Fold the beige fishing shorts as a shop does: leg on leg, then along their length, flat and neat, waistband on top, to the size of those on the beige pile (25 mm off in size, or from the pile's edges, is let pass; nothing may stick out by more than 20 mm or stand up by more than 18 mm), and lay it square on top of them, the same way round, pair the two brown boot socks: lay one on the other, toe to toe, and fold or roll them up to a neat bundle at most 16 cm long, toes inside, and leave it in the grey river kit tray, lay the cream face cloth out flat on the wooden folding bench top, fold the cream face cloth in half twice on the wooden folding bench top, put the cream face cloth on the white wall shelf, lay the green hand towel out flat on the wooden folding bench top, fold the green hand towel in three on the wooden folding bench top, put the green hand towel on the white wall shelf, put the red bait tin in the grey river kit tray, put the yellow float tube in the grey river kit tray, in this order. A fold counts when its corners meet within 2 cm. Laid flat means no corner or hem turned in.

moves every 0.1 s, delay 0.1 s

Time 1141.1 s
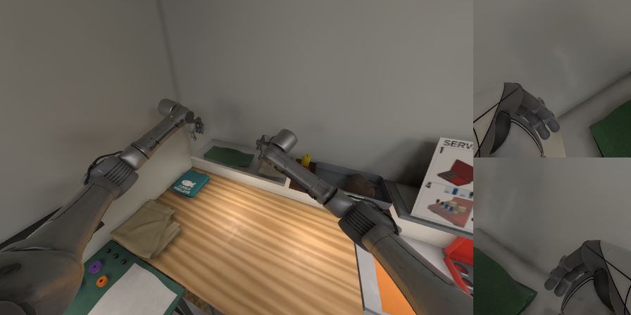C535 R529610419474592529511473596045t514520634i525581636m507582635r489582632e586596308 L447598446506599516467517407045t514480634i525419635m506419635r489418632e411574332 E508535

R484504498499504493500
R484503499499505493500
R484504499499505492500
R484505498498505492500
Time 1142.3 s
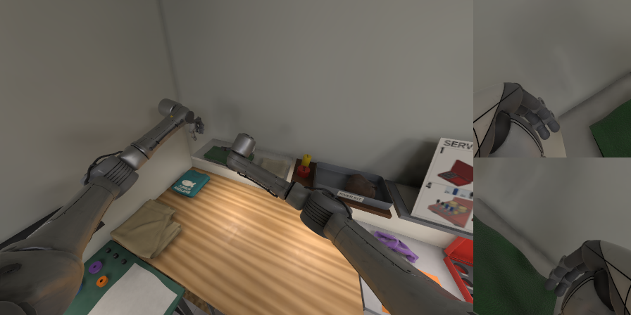C535 R512617419506597525522474594045t514520634i525581636m507582635r489582632e561592315 L447598446506598516467517407045t514480634i525419635m506419635r489418632e412574332 E508535

hold
R501500499
R501502500e497496502
R501503501e497495502
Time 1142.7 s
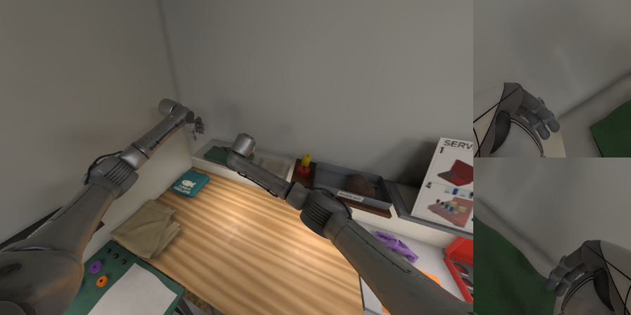C535 R512618419506597525522474594045t514520634i525581636m507582635r489582632e561592315 L447598446506598516467517407045t514480634i525419635m506419635r489418632e411574332 E508535

R502503501
R503503501
R502502500
R502502500
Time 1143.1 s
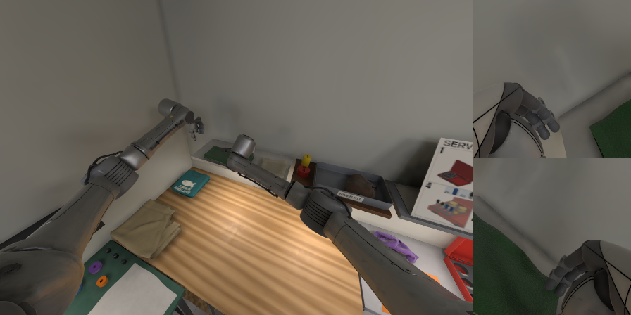C535 R512620420506597525522474594045t514520634i525581636m507582635r489582632e561591315 L447598446506598516467517407045t514480634i525419635m506419635r489418632e411574332 E508535

R502502500
R502502501
R502501501499500500500
R502501501
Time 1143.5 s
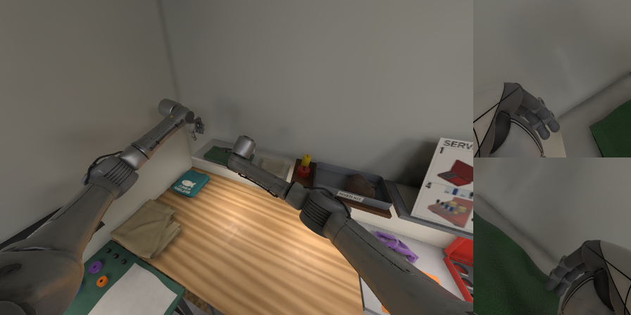C535 R513621421506597525522474594045t514520634i525581636m507582635r489582632e560591315 L447598446506598516467517407045t514480634i525419635m506419635r489418632e411574332 E508535

R502501500
R502502500
R502502500
R502501501
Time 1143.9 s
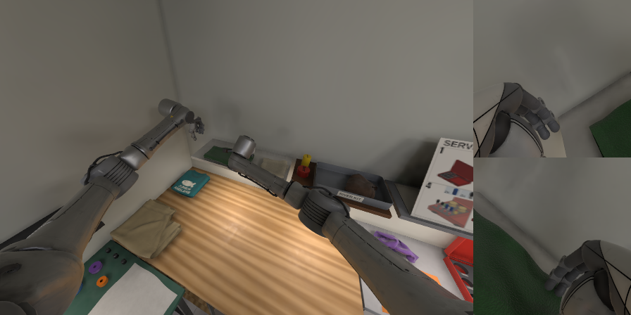C535 R513622422506597524522475594045t514520634i525581636m507582635r489582632e559591315 L447598446506598516467517407045t514480634i525419635m506419635r489418632e411574332 E508535

R502501501
R502501500499500500500
hold
hold
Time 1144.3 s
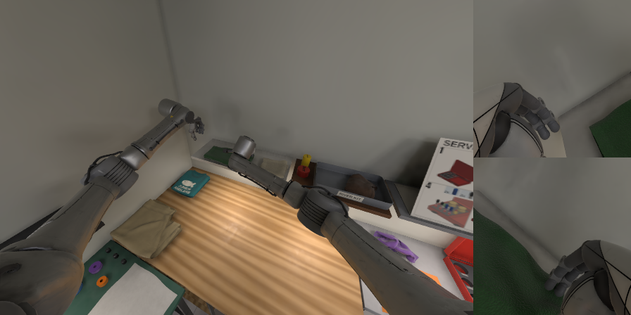C535 R513623423506597523522476594045t514520634i525581636m507582635r489582632e558590315 L447598446506598516467517407045t514480634i525419635m506419635r489418632e411574332 E508535

hold
R502500498498500501500
R502500499496500501500
R501500500495500501500
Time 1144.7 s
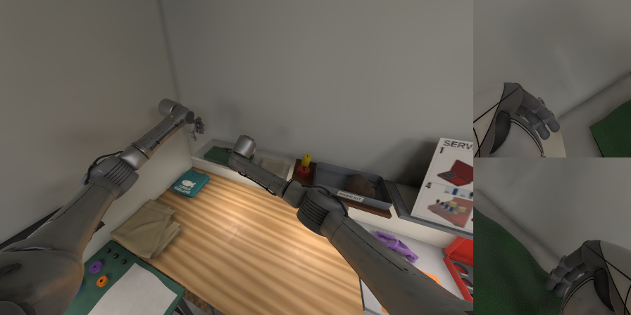C535 R513623423505598521523479595045t514521634i525581636m507582635r489582632e557589316 L447598446506598516467517407045t514480634i525419635m506419635r489418632e411574332 E508535

R501501499495500501500
R501500499495500502500
R502500499495500502500
R502500499495500501500
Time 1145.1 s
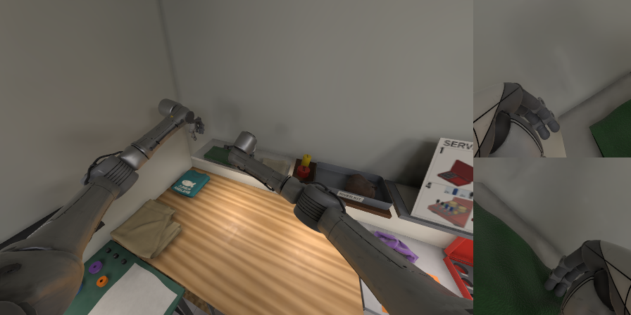C535 R513624423503599514523486596045t514521634i525581636m507582635r489582632e556587317 L447598446506598516467517407045t514480634i525419635m506419635r489418632e411574332 E508535

R501500500495500501500t500499499
R501500500495500501500
R501501499495500501500
hold
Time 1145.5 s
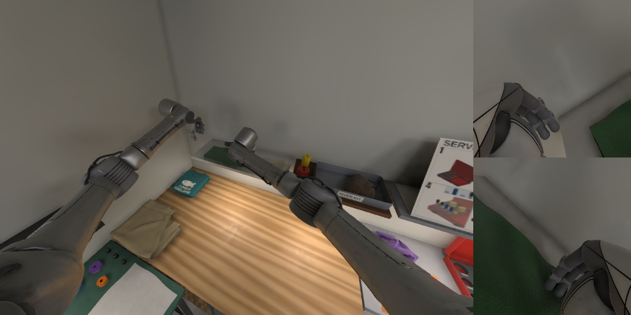C535 R513624424502600506523494597045t514520633i525581636m507581635r489582632e552583318 L447598446506598516467517407045t514480634i525419635m506419635r489418632e411574332 E508535

Ri500500499
Rt500500501
Rm500500501
Rt499497501i500503500m500503501r500503500
R502499498t499493500i500508500m500507500r500506500
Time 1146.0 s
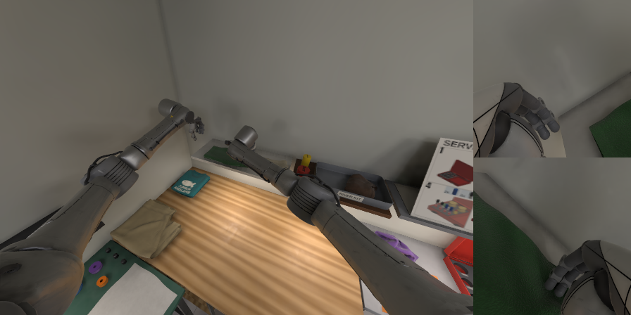C535 R513625424501600504523496597045t514520634i525581635m507581635r489582632e550582318 L447598446506598516467517407045t514480634i525419635m506419635r489418632e411574332 E508535

R502500500t498488500i500512500m500512500r500509500
R503500501t498487500i500512500m500513500r500507500
R502499501t498489500i500509500m500510500
R502499500499500501500t499494500i500506500m500507500r500502500
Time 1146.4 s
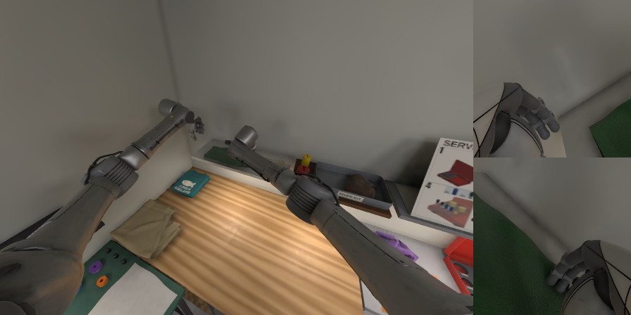C535 R514625425501600503523496597066t512510634i525592635m507591635r489590632e550581318 L447598446506598516467517407045t514480634i525419635m506419635r489418632e411574332 E508535

R502499500t500503500i500501500m500502500r500500499
R502499500t501521499i500488500m500494500r500497500
R502499500t503537495i499478499m500488499
Rt499497499i500498500m500498500r500501500
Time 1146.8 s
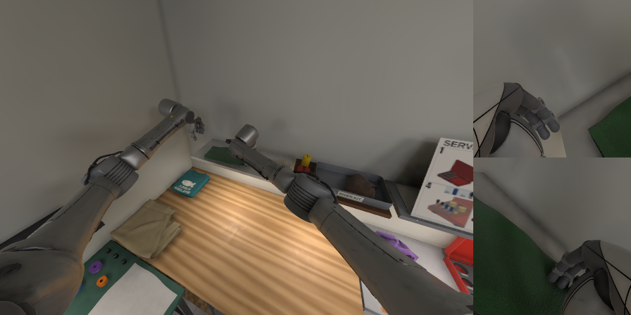C535 R514625426501600502523497597067t512511634i525594635m507595635r489591631e548579319 L447598446506598516467517407045t514480634i525419635m506419635r489418632e411574332 E508535

Rt499498500i500498500m500499500
Rt500509498i500491499m500495500r500499500
Rt503528494i499483498m500490499r500493500
Rt501517497i500490499m500494500r500490500
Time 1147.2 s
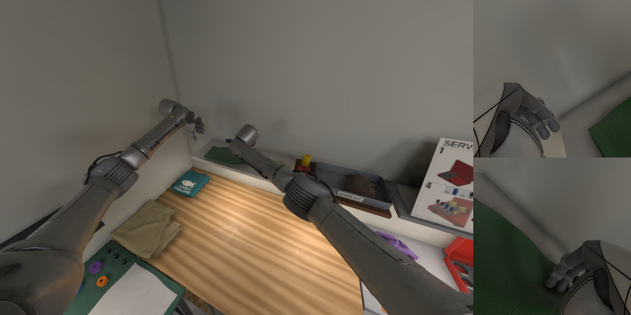C535 R514625426501600503523497597047t514523633i524583635m507589635r489591631e547579319 L447598446506598516467517407045t514480634i525419635m506419635r489418632e411574332 E508535

Rt499503500m500497500r500489500
Rt498495503m500498501r500491500
Rt498494503i500500501m500499501r500493500
Rt498495502i500501501
